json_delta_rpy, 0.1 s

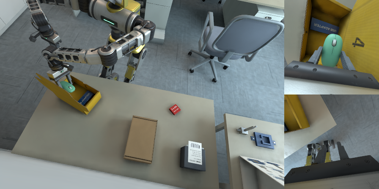R 360 -241 184, 1 0 -100, 0 -100 0, 35. L 518 -49 130, 25 26 -93, 96 0 26, 57. Base. Camera 727 512 916, -45 -16 -88, -49 87 9

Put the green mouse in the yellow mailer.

{"left": {"rotation": {"roll": -0.2, "pitch": -0.1, "yaw": 0.1}, "grip": 0.49}}
